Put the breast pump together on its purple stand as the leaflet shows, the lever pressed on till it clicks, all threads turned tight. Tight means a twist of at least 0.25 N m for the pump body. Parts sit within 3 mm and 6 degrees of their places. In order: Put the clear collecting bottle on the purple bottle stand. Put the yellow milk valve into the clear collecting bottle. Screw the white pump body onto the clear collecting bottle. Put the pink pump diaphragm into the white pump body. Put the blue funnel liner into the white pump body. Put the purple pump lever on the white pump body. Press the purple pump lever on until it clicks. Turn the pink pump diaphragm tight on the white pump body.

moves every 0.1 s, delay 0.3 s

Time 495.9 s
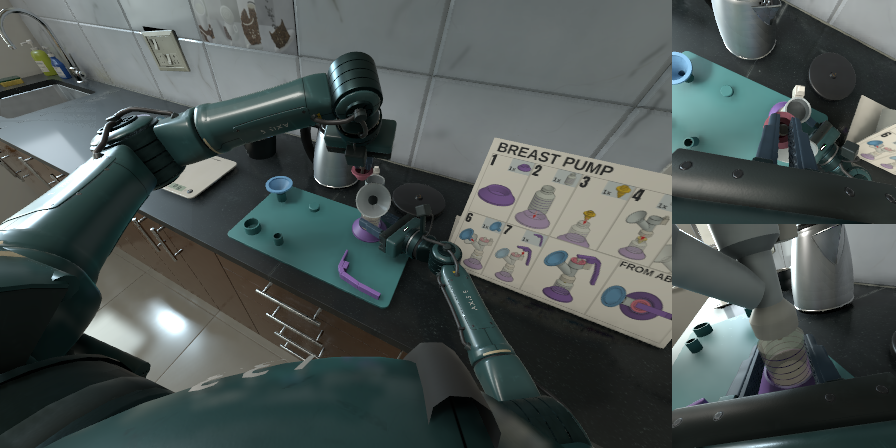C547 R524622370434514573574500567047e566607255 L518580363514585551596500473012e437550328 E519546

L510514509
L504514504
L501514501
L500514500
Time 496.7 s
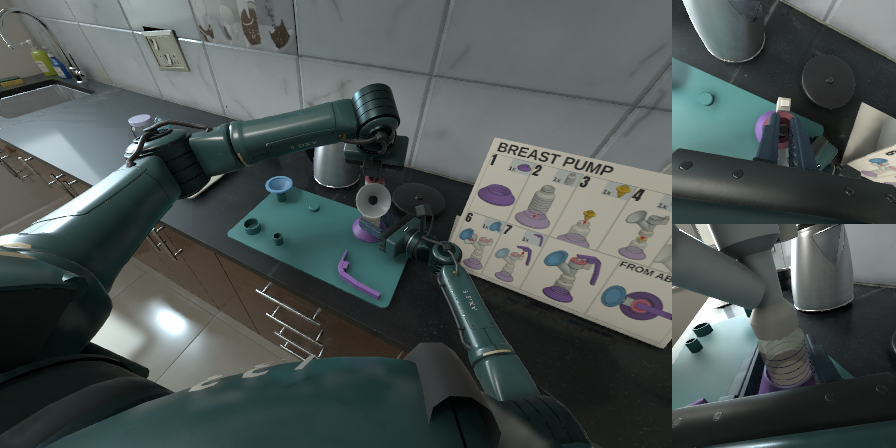C547 R524622370434514573574500567047e566607255 L526590369515584552596500473012e444554328 E519546

L500501499500500500514
L500500499
hold
hold
L500499500
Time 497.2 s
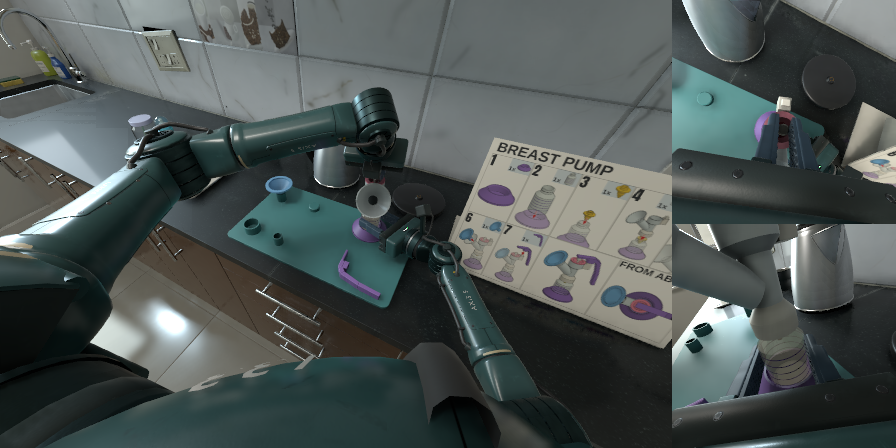C547 R524622370434514573574500567047e565607255 L526591369515584552596500473018e444555328 E519546

hold
hold
hold
L499494497
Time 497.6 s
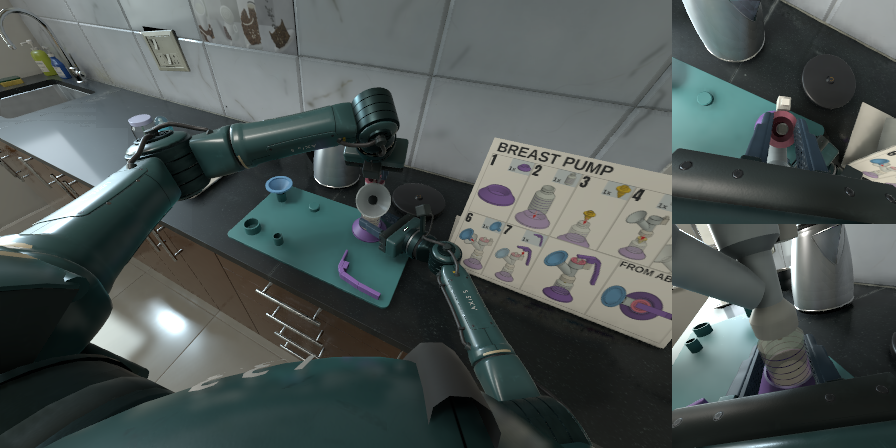C547 R524622370434514573574500567047e566607255 L526591369515584552596500473026e444555328 E519546

L498488494
L494478489
L488475489500500500514
L474488499500498500500
L460507512500496500522
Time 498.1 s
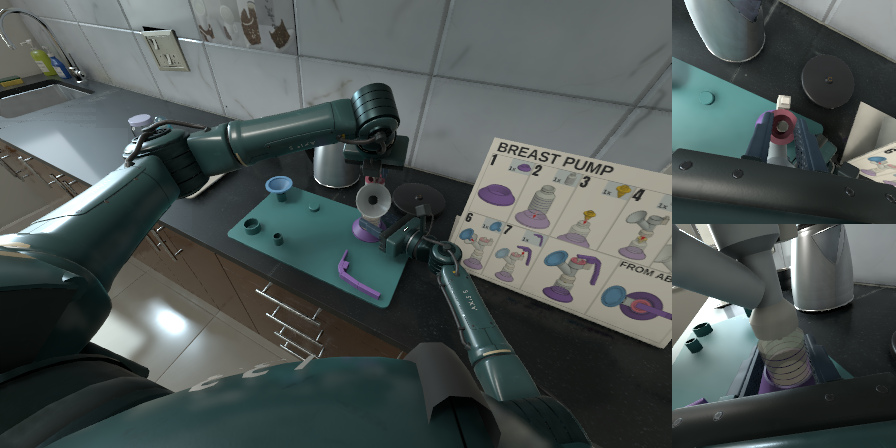C547 R524622370434514573574500567047e566607255 L526588368515584552596500473026e444554328 E519546

L452519520500495500500
L450522521500496500516
L451522521500496500500e462505486
L451522522500496501515e464503485
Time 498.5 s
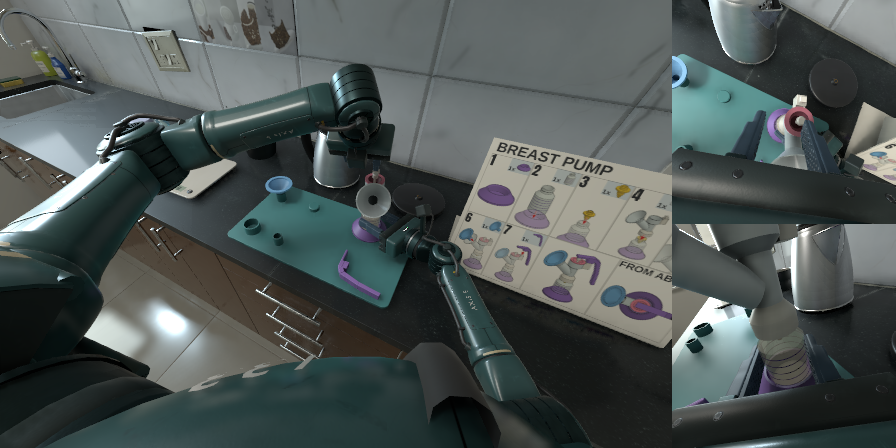C547 R524622370433514573574500567047e565607255 L516584368514584553597499475048e435552327 E519546

L450523522500495501500e468502485
L450522522500495500516
L451521521500495500500
L452521521500496500514
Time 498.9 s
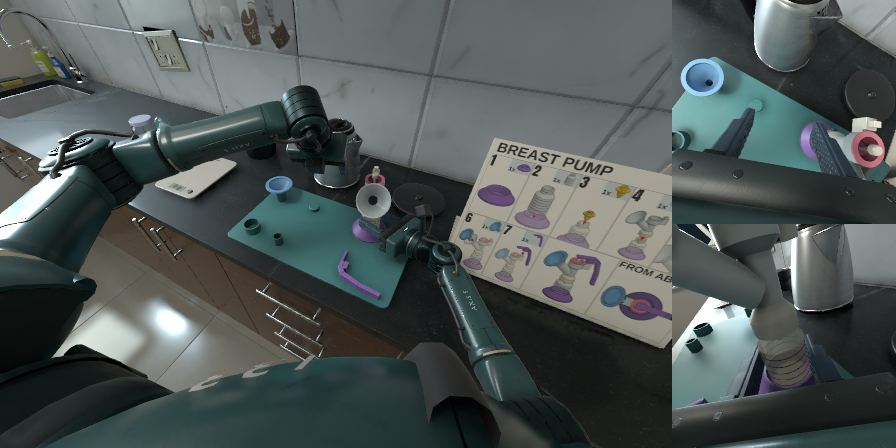C547 R524622370434514573574500567047e566607255 L495593377511584554598500481073e419555321 E519546

L455520520500496500500
L459518518500496500504
L470513513501497500500
L481508508
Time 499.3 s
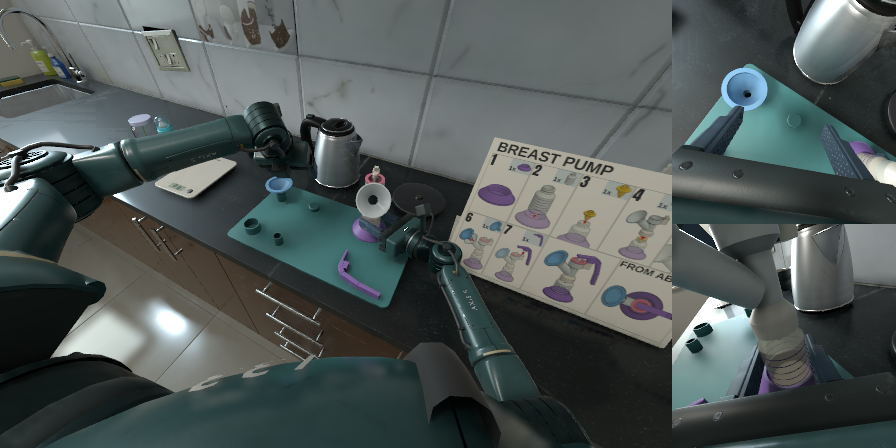C547 R524622370434514573574500567047e566607255 L475602386507584554599500488098e408556315 E519546

L492503503500499500500
hold
L500501500
L500500500
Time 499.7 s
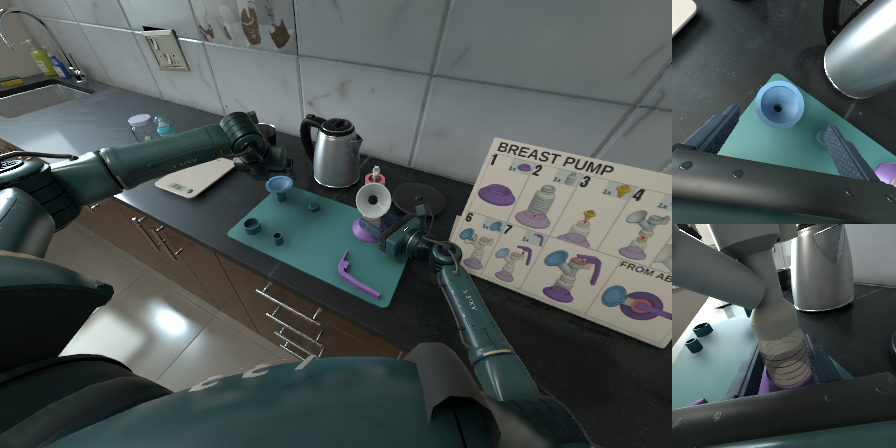C547 R524622370434514573574500567047e566607255 L462608391505584555600500491102e403557311 E519546

L500501500
L501506503
L501512507
L501521512
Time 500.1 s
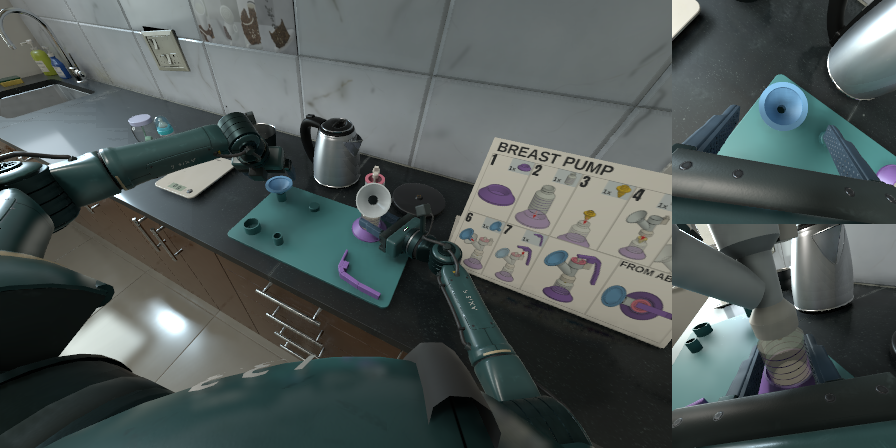C547 R524622370434514573574500567047e566607255 L461608392505584554600500492102e403557311 E519546

L500526516
L501525516
L501520513
L501515510501500501500
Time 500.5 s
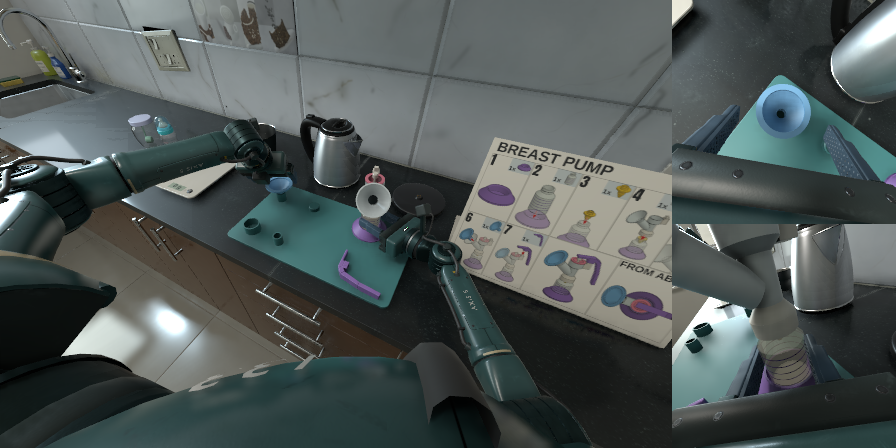C547 R524622370434514573574500567047e566607255 L462616396505584554600500492102e407560313 E519546

L500512508
L500507504
hold
L500500500
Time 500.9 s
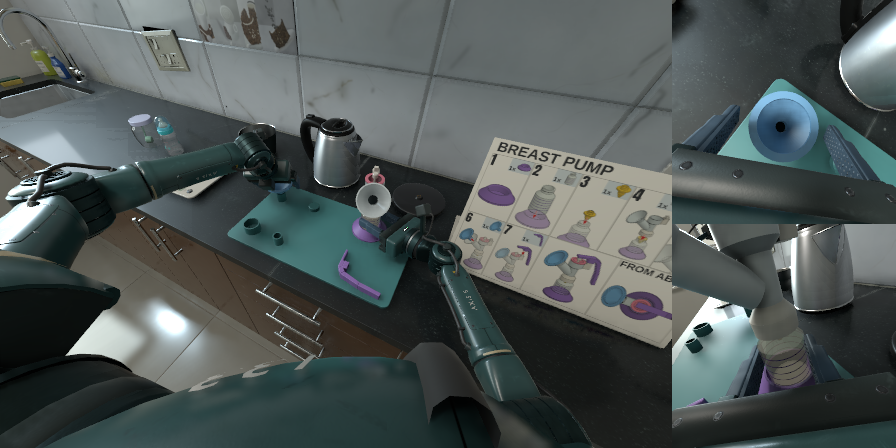C547 R524622370434514573574500567047e566607255 L462623400504584555600500492102e410563315 E519546

L499500500500500500496
hold
hold
L500499500500500500496
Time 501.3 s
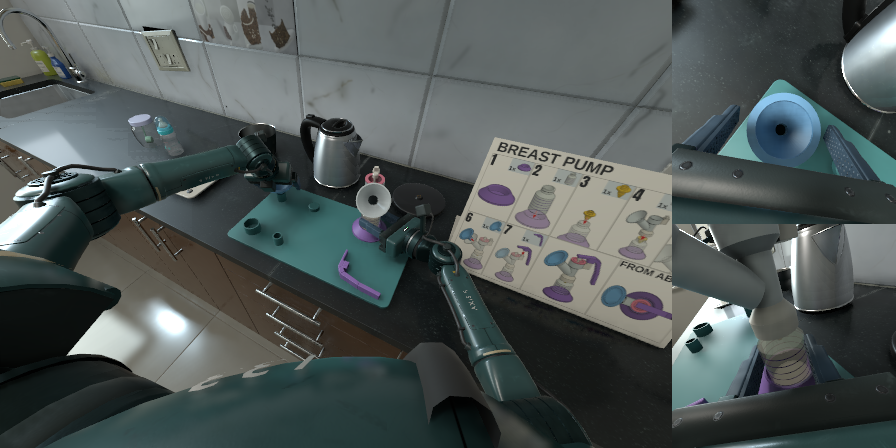C547 R524622370434514573574500567047e566607255 L462624401504584555600501492102e411564315 E519546

hold
L500499500500500500496
L500500500
L500500500500500500496
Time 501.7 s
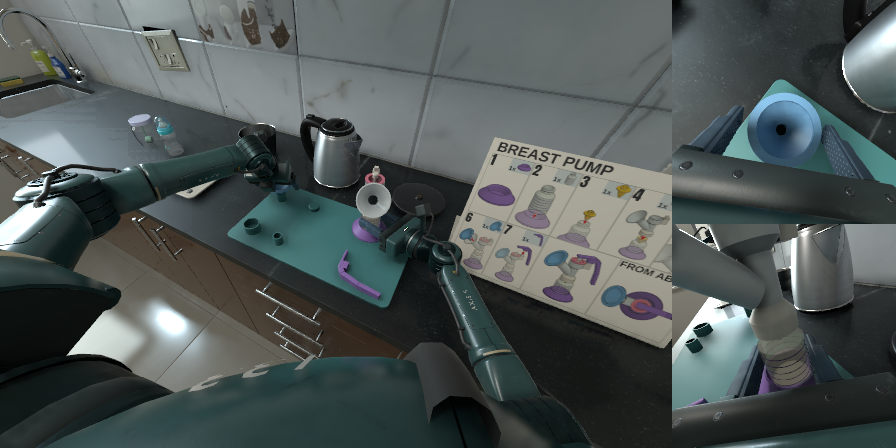C547 R524622370434514573574500567047e566607255 L462624401504584555600500492094e411564315 E519546

hold
L501500500500500500496
hold
L500500500500500500496
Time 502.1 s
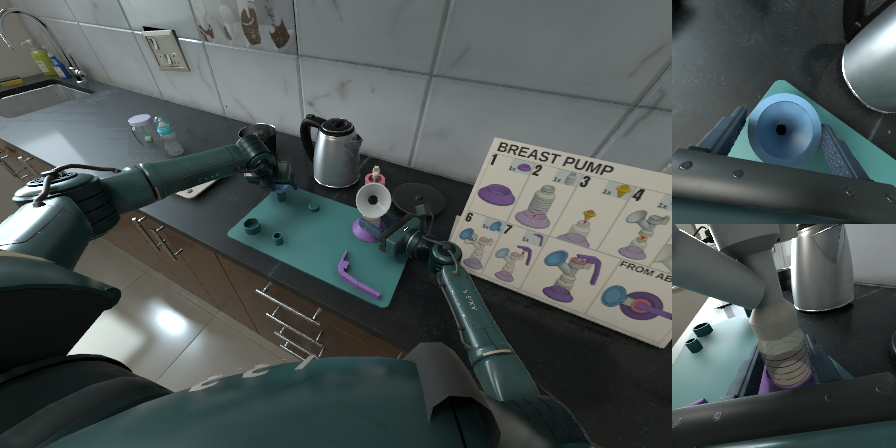C547 R524622370434514573574500567047e566607255 L462624401504584555600500492086e411563315 E519546

hold
L499500500500500500496
hold
L499500500500500500496
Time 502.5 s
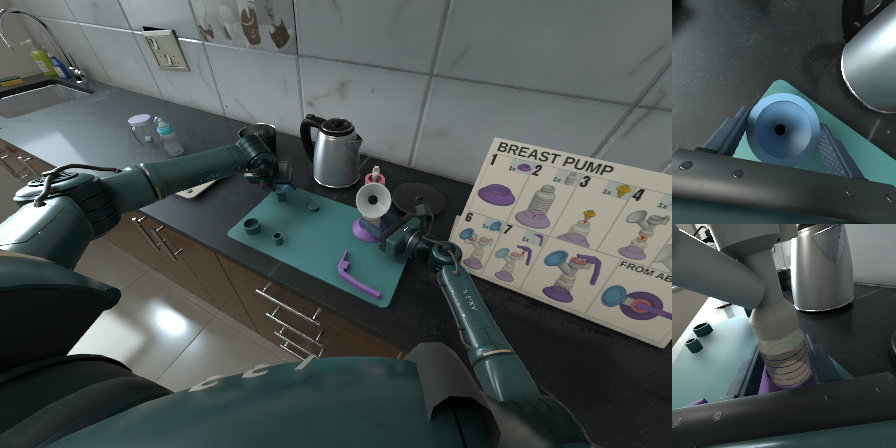C547 R524622370434514573574500567047e566607255 L462624401504584555600500492078e411564315 E519546

L500500500500500500505
hold
L500501500
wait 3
L499495500e499494501
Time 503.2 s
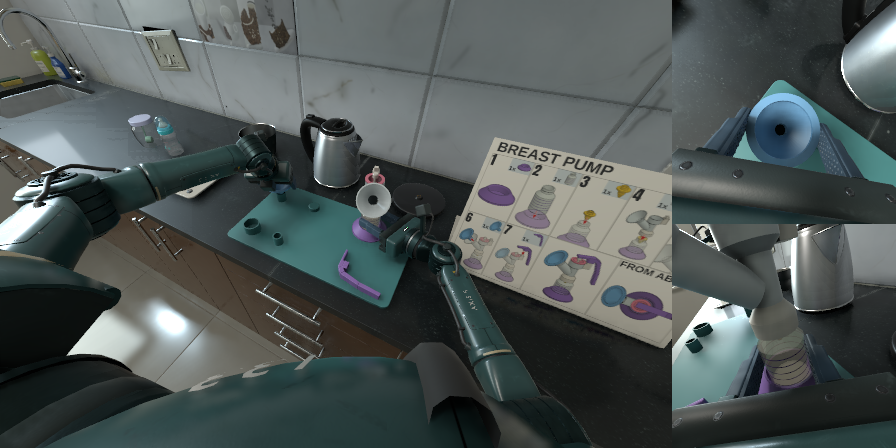C547 R524622370434514573574500567047e566607255 L462624401504584555600500492077e411564315 E519546

L500488499
L502479497500502500500
L506475492501507502500
L515477480503518505500
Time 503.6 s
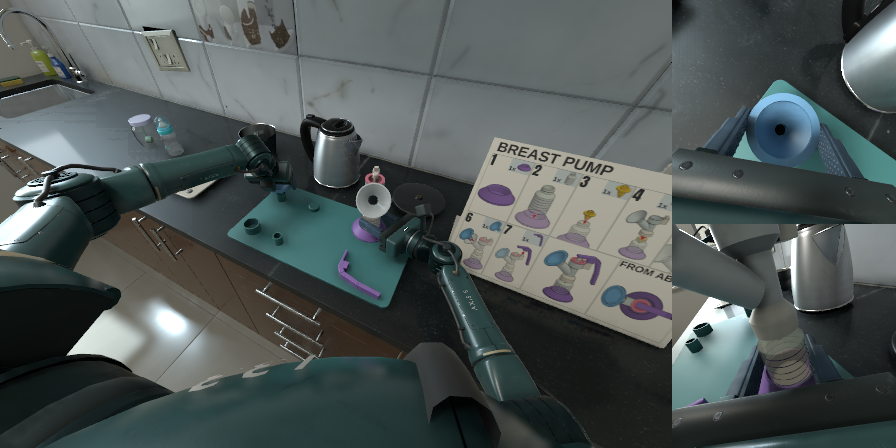C547 R524622370434514573574500567047e565607255 L462623401504584555600500492077e411563315 E519546

L524482467506528508500
L530485459508533509500
L531486457510534510500
L531487456511534510500
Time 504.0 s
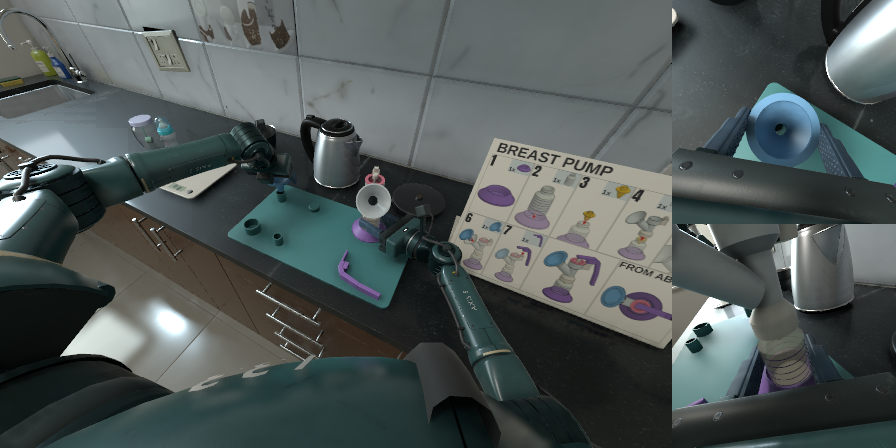C547 R524623370433514573574500567047e565607255 L465615397508583555598504480077e408559314 E519546

L532487456512534511500
L532486456513534511500
L532486456514534511500
L531486456516533510500e493493495
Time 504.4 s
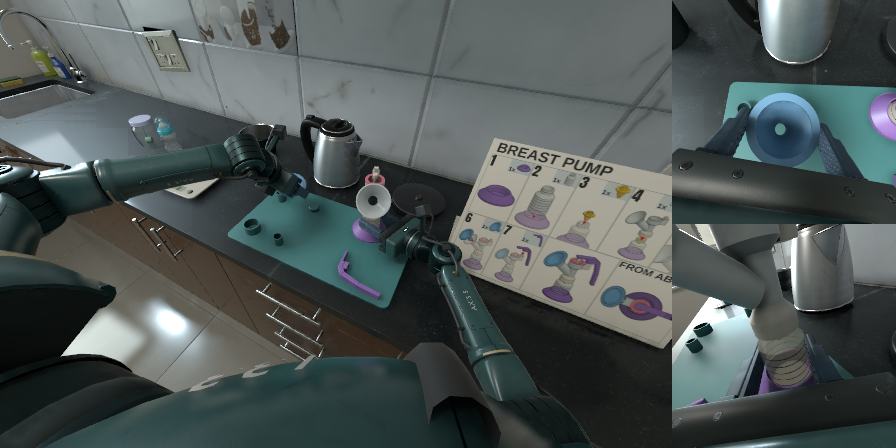C547 R524623370433514573574500567047e565607255 L477608380525577558576522439077e400557308 E519546

L531486456517531510500
L531486455518531510500
L530486456518530509500
L527488460518527508500
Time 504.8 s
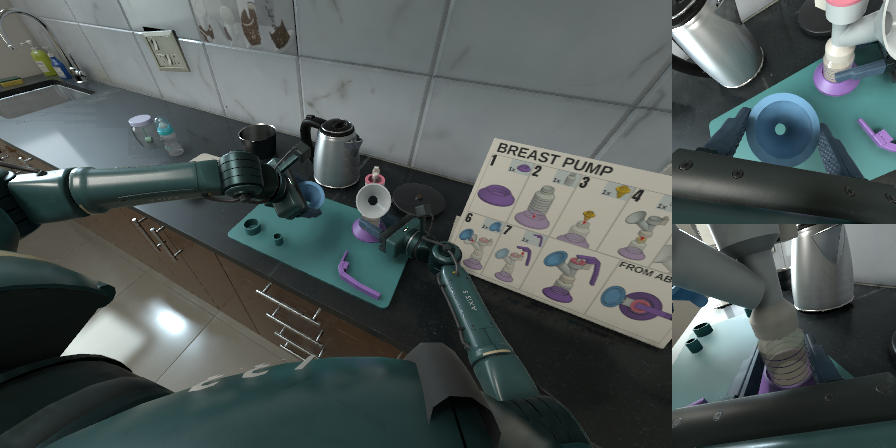C547 R524623370433514573574500567047e565607255 L490602362542570557535545418077e396554306 E519546

L524489466517523507500
L518492475512516505500
L511495485508510503500
L504498493
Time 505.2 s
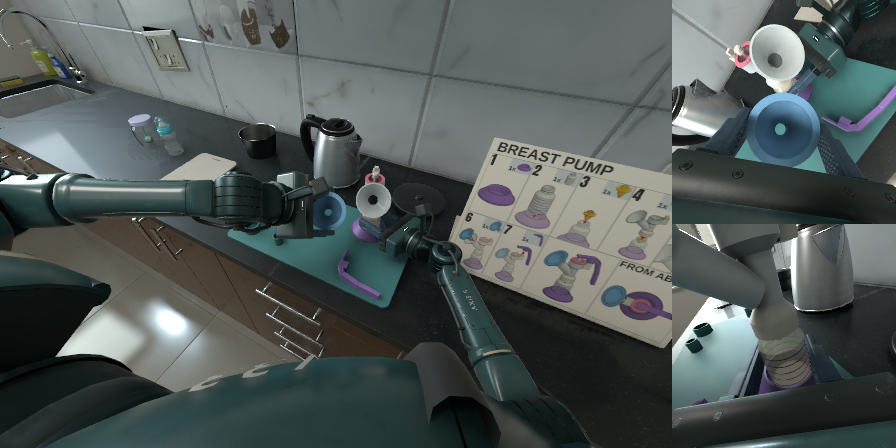C547 R524622370434514573574500567047e566607255 L502596344557562553494568427077e396554306 E519546

hold
L500500500
hold
L501499501
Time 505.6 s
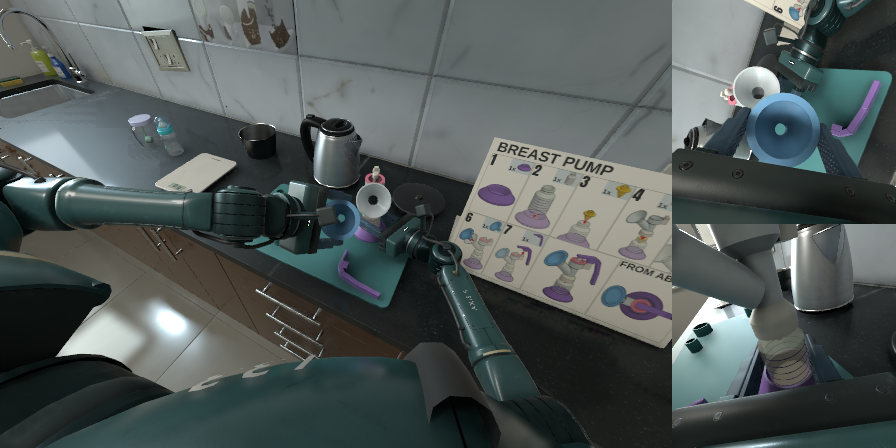C547 R524622370434514573574500567047e566607255 L507594336563558551479576439077e397555307 E519546

L506497503
L513495505500501500500
L522491508e521498518
L529488511e528497523
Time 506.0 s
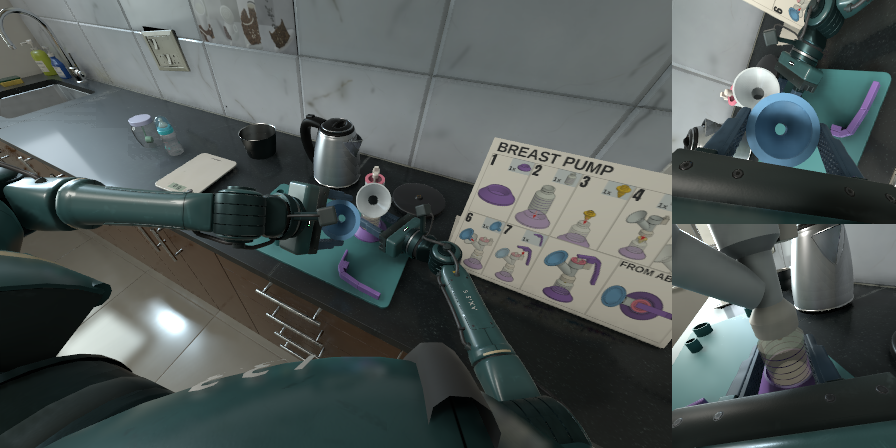C547 R524622370434514573574500567047e566607255 L507594336563558551479576439077e397555307 E519546

L531488512
L527491512
L518497513500500499500
L509504513
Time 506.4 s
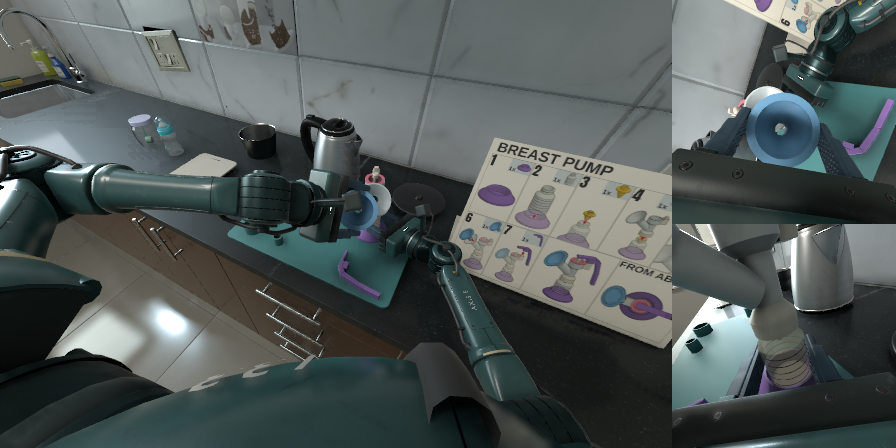C547 R524622370434514573574500567047e566607255 L517590340564558550478576439077e405554314 E519546

L503509512
L501510511
L501510511
L502509510
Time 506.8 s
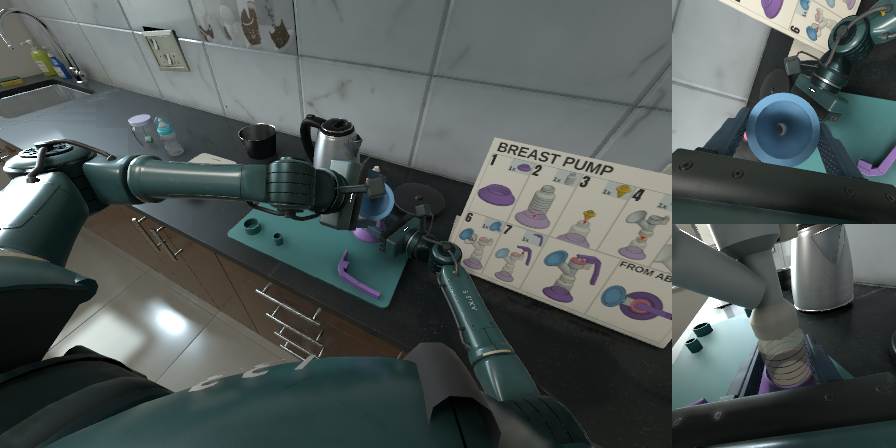C547 R524622370434514573574500567047e566607255 L524590346564558550479576439077e413555318 E519546

L502508511
L502508510
L501508510
L501507508
